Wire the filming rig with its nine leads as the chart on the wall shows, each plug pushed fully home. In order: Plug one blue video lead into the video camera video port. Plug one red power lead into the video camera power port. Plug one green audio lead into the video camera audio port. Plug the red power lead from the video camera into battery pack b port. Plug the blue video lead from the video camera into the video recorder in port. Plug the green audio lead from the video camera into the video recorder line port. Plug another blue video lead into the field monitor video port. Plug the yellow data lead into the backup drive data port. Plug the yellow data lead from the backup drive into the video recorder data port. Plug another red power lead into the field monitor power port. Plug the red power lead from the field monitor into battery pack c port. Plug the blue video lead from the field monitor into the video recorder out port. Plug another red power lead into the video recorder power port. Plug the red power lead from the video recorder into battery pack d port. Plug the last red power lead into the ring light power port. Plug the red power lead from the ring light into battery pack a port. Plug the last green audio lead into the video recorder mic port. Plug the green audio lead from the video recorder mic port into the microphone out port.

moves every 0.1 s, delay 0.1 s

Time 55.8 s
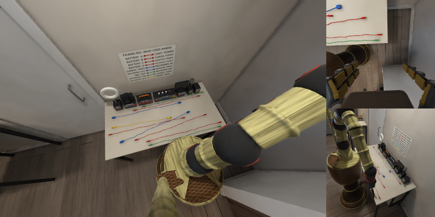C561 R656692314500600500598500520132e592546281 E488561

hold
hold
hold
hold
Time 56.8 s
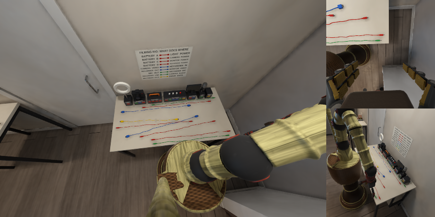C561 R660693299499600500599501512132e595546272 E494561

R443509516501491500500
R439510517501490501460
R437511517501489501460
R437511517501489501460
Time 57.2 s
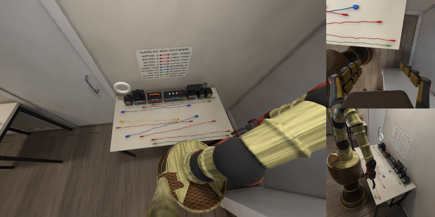C561 R639696306500600500597500525114e585543275 E494561

R437510517501490501460
R437510518501490502460
R437510518501489502460
R436511518502489502460
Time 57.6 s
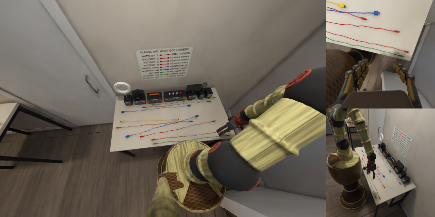C561 R613701313500600500592500540077e575541278 E494561

R436511518502489502461
R437510517502489502500
R438510518501490502500
R438510518501490502500
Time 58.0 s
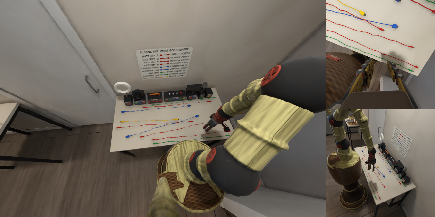C561 R587707321500600501584500554041e565542284 E494561

R437510518501489502500
R437510517502489502500
R437510517502490502500
R437510518501490503500
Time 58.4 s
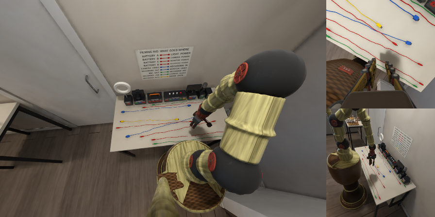C561 R561711329500600502575499566029e554544292 E494561

R437510519501489503500
R437511519501489503500
R437510519501489502500
R437510519501489502500
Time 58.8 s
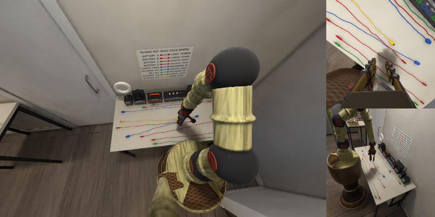C561 R535717336498600502564499577029e540548301 E494561

R437510519501490503500
R438510519500490503500
R438509520500489503500
R437510519501489502500
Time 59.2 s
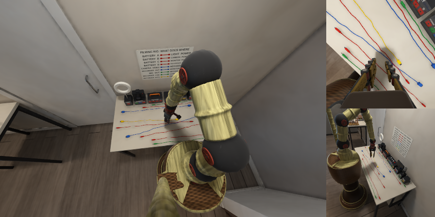C561 R509722344497600502552500586029e525555308 E494561

R437510519501489502500
R437510519500489502500
R438510519500490503500
R439511518500490503500
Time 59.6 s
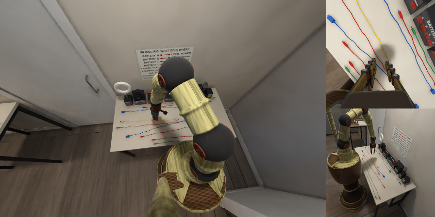C561 R483726352496600502537500593029e510563312 E494561

R440510518501490502500
R440509518501490502500
R442509518501490502500
R443509518500490502500
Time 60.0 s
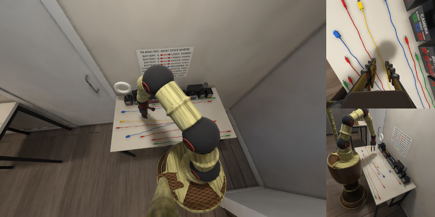C561 R458731359495600501524500597029e496573315 E494561

R444509517500490502500
R445509517501491502500
R446509516501491502500
R447508516501491502500
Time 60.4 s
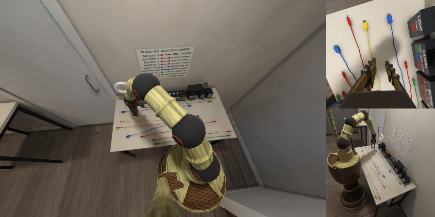C561 R434736366494600500509500600029e485585318 E494561

R447508516500491502500
R448509516500491502500
R453512517501492502500
R459515518501493502500
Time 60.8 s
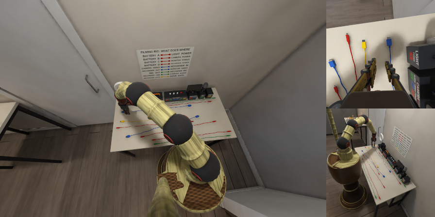C561 R411740373493600499496501600029e474600321 E494561

R472517518
R485517516
R495512510
R500506504501500501500
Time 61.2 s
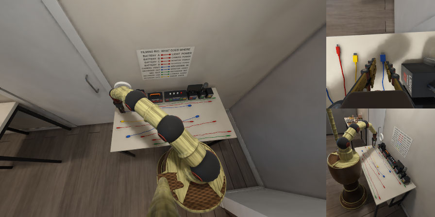C561 R399748380492600498490501599029e469618323 E494561

hold
hold
hold
hold
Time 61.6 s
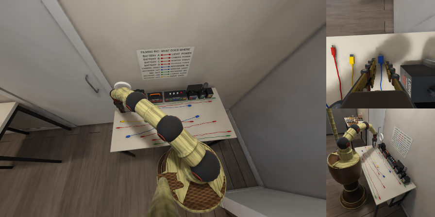C561 R398750381492600499490500599029e469620324 E494561

hold
hold
R502497499
R503496498
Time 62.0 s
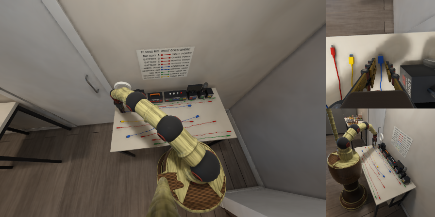C561 R398750382492600499490500599029e469620324 E494561

R503496498
hold
R501497499
hold
hold
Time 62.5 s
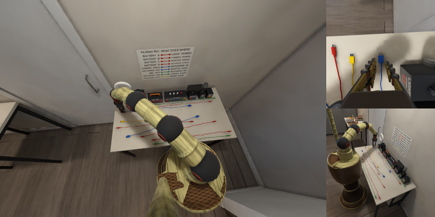C561 R398750381492600499490500599029e469619324 E494561

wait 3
R503502500
R504507500
R505512500500499500500
R504513500
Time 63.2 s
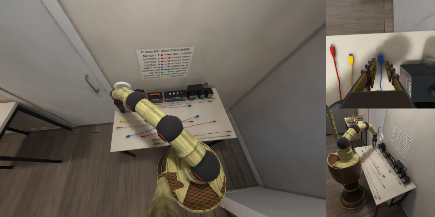C561 R399751382492600499490500599029e469621324 E494561

R502511499
R501507499
R501503498
hold
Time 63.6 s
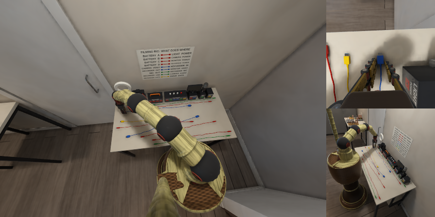C561 R400757382492600499489500599029e469625325 E494561

R502499499500500500471
hold
hold
hold
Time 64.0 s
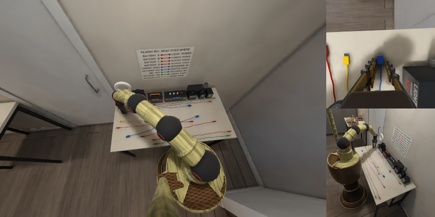C561 R399757382492600499489500599029e469626325 E494561

hold
hold
R501498499
hold
